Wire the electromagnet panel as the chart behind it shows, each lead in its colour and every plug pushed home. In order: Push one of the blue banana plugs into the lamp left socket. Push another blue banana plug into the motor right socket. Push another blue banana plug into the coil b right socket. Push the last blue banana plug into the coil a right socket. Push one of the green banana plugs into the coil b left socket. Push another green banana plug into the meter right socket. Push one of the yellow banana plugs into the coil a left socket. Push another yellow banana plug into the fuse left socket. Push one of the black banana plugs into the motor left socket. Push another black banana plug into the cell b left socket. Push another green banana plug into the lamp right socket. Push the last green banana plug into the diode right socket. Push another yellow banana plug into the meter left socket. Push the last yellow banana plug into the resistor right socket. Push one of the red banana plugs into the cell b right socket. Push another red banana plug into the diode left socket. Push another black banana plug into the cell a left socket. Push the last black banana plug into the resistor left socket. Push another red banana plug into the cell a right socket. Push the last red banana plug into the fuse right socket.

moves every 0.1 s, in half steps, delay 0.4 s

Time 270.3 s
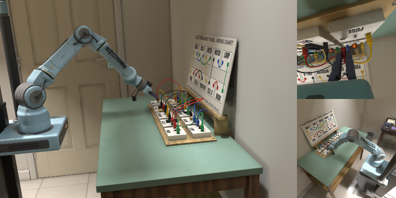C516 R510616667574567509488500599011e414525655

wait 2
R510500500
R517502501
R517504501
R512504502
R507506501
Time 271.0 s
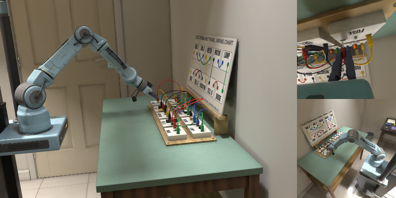C516 R510617667574567509488500599011e414526656

R504506501
R502508501
R500510500
R500510500
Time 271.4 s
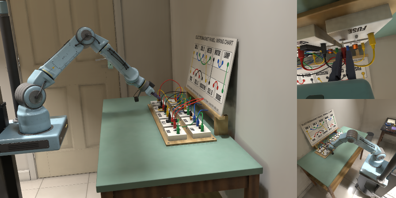C516 R513617667574567509488500599011e416527655

R500512500
R500514500
hold
R503504500
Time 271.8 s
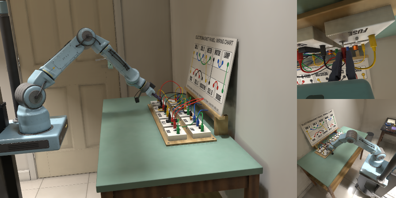C516 R514618667574567509488500599011e417528655

hold
R503506500
R503514500
R500524500
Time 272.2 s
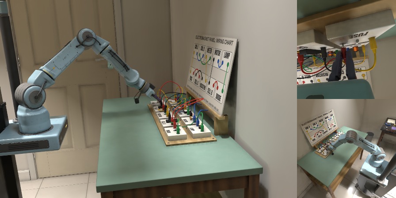C516 R513620667574567509488500599011e417529656

R500530500
R500534500
R501532498
R501528498499502504500
hold
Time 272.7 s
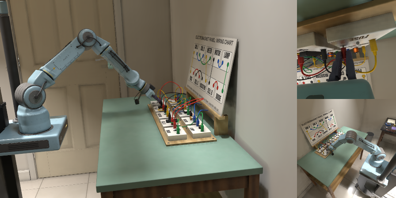C516 R513621667574567509488500599011e418530656

R500526500
R501516498
R501506498
R501504498
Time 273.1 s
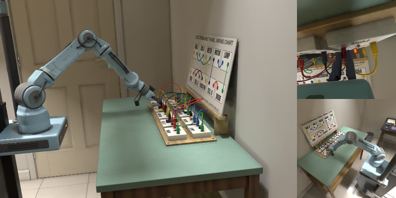C516 R513622667575565509488500599011e418531658

hold
hold
R500504500499500502510
R500504500499500502505
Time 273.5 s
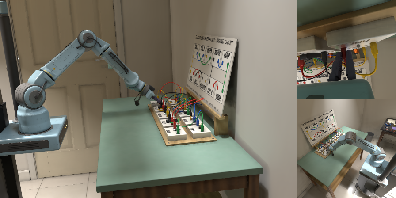C516 R513622667575566508489500599011e418531658

hold
hold
hold
hold
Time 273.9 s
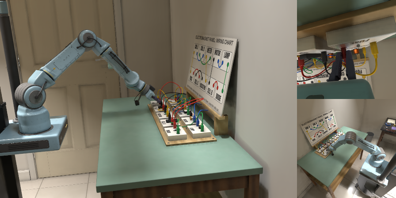C516 R513622667574566508489500599011e418531657

hold
hold
R488488498
R473476499500500503500
R454460499499500507500
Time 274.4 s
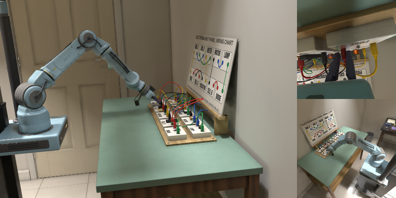C516 R513623667574567508489500599016e418531657

R444450499497500513500
R433438494498500519500
R428436488497500523540
R429438471497498526540
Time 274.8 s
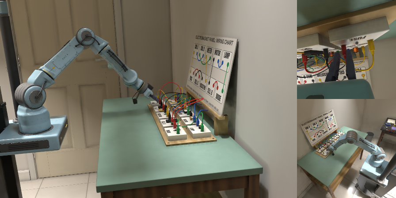C516 R509619667573568508489500599016e416528657

R432442453497498526540
R442450432498500524531
R449462423497500523500
R456472411497500523500
